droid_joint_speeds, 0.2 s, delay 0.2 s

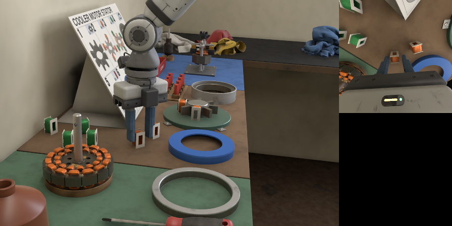R joints 6 48 91 0 41 47, 650 -61 32, 0 0 -100, -79 -61 0, 36. Torso joints 481. Camera 581 747 382, 1 -94 -34, -100 -2 5

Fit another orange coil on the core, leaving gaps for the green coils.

[0.01, -0.01, 0.03, 0.04, -0.05, -0.04, 0.88, 0.000]
